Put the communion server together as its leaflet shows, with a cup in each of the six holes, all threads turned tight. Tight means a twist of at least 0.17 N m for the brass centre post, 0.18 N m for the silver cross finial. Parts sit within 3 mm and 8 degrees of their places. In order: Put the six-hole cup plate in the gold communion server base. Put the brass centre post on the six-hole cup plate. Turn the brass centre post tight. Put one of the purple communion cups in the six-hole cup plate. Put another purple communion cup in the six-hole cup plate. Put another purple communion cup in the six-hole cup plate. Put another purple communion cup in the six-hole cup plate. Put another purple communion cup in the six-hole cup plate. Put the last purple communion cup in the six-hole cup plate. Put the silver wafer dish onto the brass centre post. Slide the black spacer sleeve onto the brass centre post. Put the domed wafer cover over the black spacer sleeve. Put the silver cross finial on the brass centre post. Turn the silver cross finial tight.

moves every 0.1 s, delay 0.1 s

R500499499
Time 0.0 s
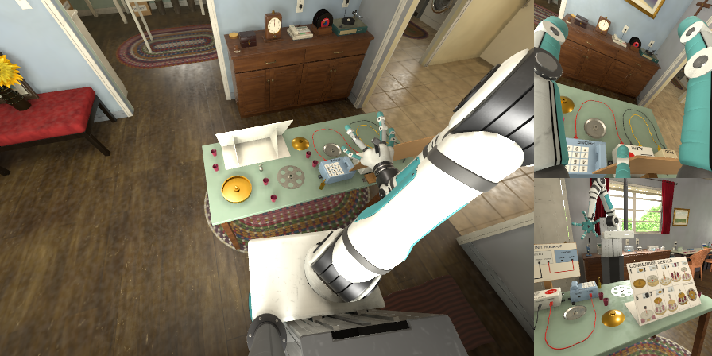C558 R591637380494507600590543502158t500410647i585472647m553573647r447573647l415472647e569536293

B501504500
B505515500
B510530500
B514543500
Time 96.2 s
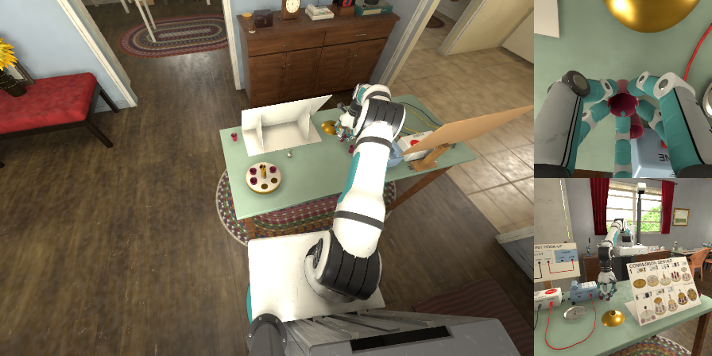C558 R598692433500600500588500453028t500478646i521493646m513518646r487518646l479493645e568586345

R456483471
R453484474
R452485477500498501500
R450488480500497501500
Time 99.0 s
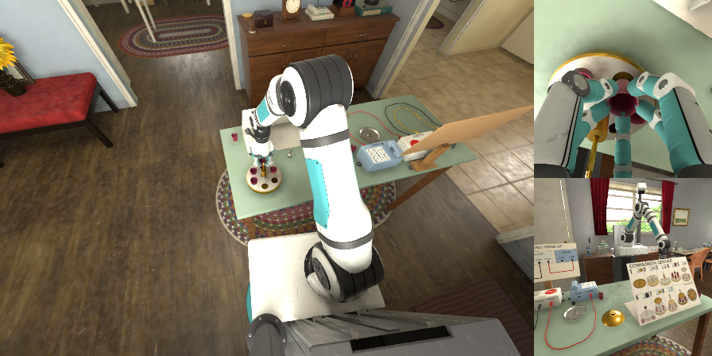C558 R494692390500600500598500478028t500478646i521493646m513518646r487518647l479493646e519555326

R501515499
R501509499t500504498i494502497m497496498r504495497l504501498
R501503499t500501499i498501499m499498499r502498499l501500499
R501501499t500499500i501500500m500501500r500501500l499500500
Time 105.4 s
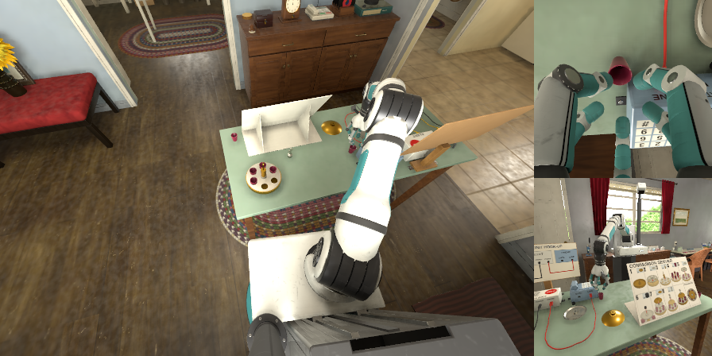C558 R611685420509599489576486437047t500469647i530490647m519525647r481525647l470491647e571579341

R499510500
R499521500
R499526500
R500524500t500503500i498501500m499499500r502498500l502501500
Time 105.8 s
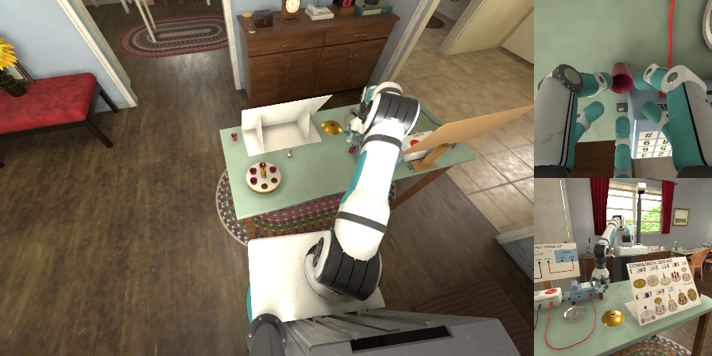C558 R611693420509599489576486437047t500469647i530490647m519525647r481525647l470491647e572584343

R500518499t500506500i495502500m497496500r504495500l505502500
R499511498t500506500i492503500m495493500r506493500l505502500
R499504499t500506500i495501500m497496500r504495500l506502500
R500501499t500506500i495501500m497496500r504495500l506502500
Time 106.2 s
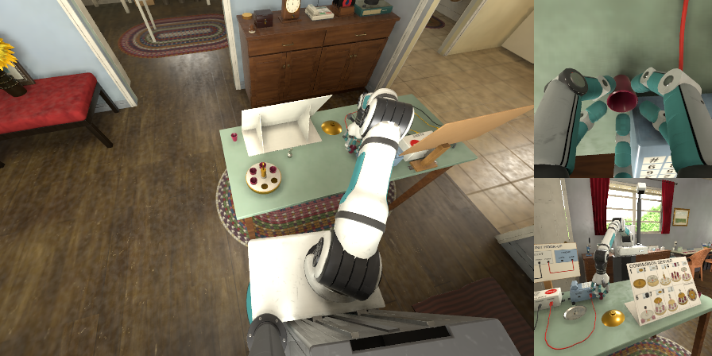C558 R611699420509599489576486437034t500475647i524492647m515520647r486520647l475492647e572587344

R500499499t500502499i498500499m499499499r501498499l502500499
Rt500504497i494502497m496495497r504494496l505501497
Rt500505497i492503496m495493496r505492495l507502496
Ri493503497r505493496l506502497
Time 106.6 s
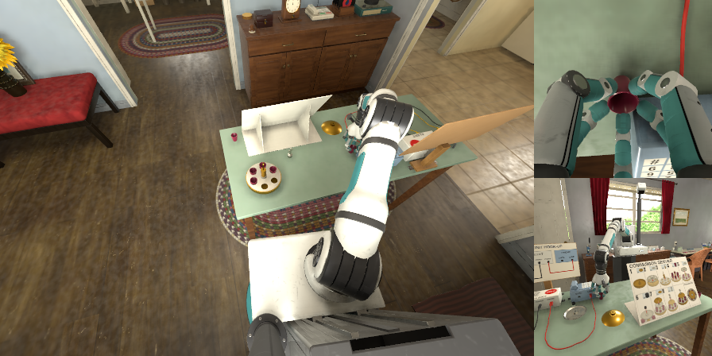C558 R611699420509599489576486437030t500477646i522493646m514519646r487518646l478493646e572587344

R500496499m496495498
R499484499500498500500
R496470497501496500500
R487463491501491500500
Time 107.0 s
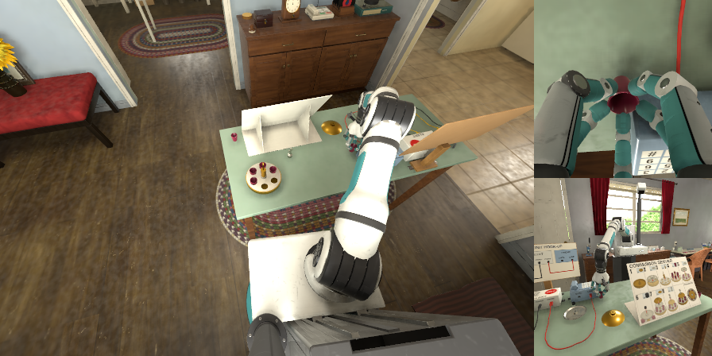C558 R610693420509599490578486439030t500477646i522493646m514519646r487518646l478493646e571582342

R478464485501485501500
R470471482501482501500
R466479481502481501500
R464487480501481501500
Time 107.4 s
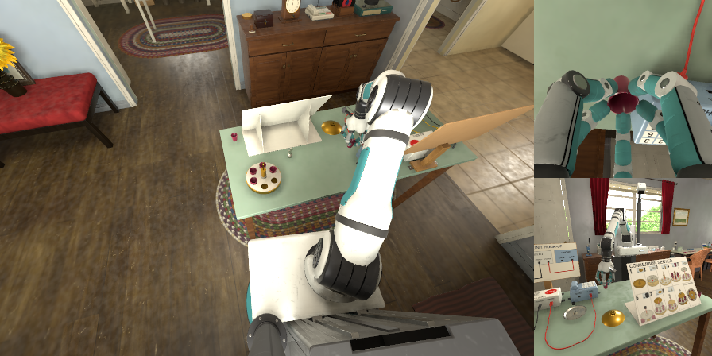C558 R599681413511599495591488460030t500477646i522493646m514519646r487518646l478493646e564564334

R464492480501481502500
R464496481500481502500
R464498481500481501500
R464499481500481501500
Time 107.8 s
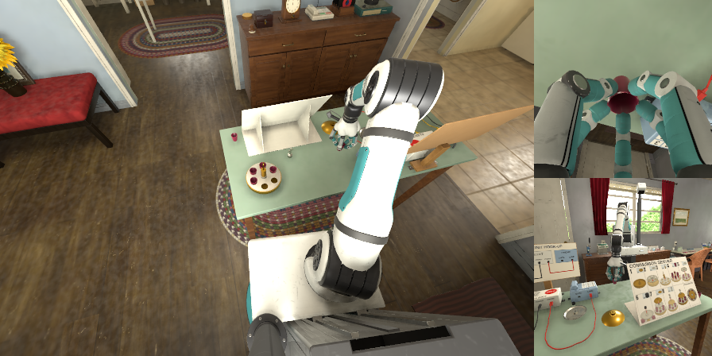C558 R583679405510599499599490487030t500477646i522493646m514519646r487518646l478493646e557554328

R465500481501481501500
R466501482501482501500
R466502482500482500500
R466502483500481500500
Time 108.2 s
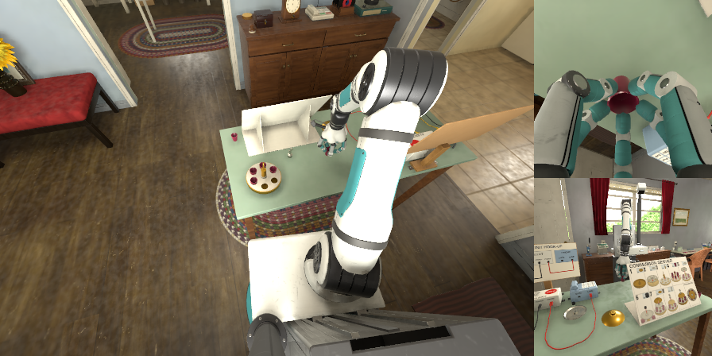C558 R568679398510600502598490515030t500477646i522493646m514519646r487518646l478493646e550548322

R467502483500481500500
R468502483500481501500
R468503483500481501500i494502497m496495497r504494497l504502498
R469502484500481500500
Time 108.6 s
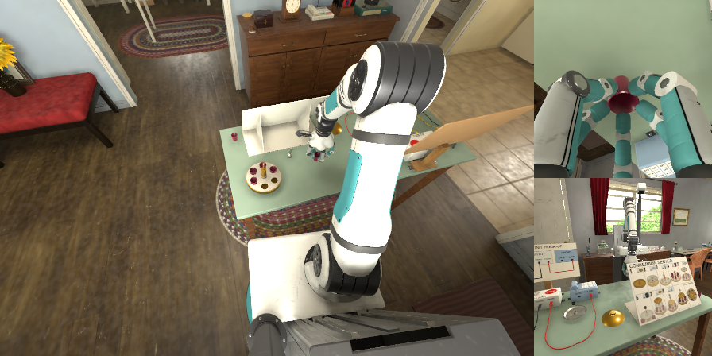C558 R554681391508600505590490542030t500477646i522493646m514519646r487518646l478493646e545544318

R469502484500481500500
R469502484501481500500
R469503484501481500500
R470502484500481499500
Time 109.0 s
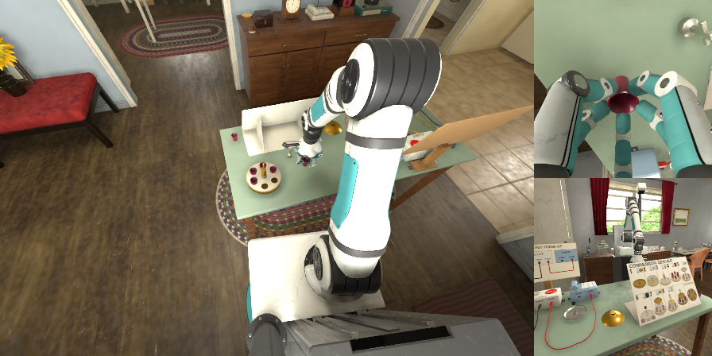C558 R540682385508599509574489566030t500477646i522492646m514519646r487518646l478493646e539541314

R470502485500481499500
R470502486500481500500
R471502485500481500500
R471502486500482499500
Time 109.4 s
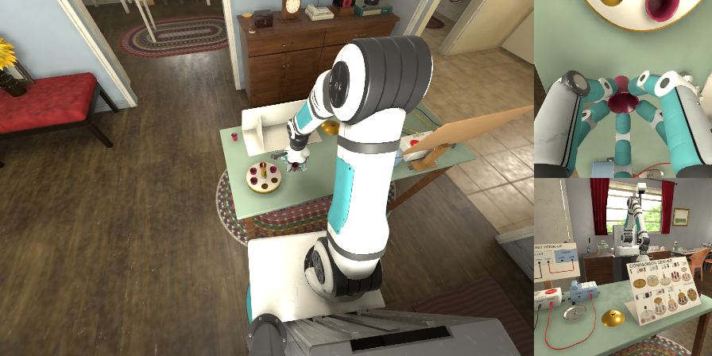C558 R527683379506599511553488584030t500477646i522492646m514519646r487518646l478493646e534540311

R471502486501482499500
R471502487501481499500
R472502487500481499500
R472503488500482499500
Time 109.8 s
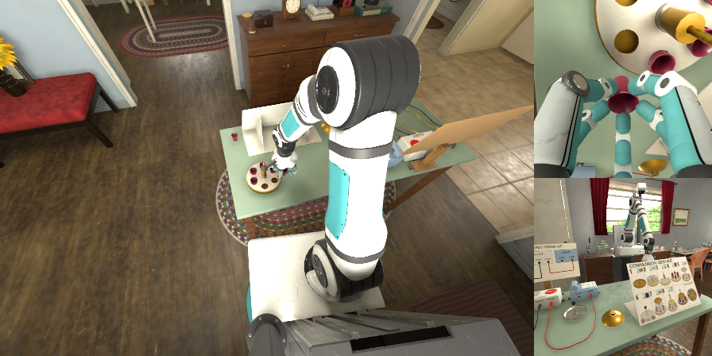C558 R514684373506599513527486595030t500477646i522492646m514519646r487518646l478493646e529539309

R475505489501483500500
R485503493501489500500
hold
hold
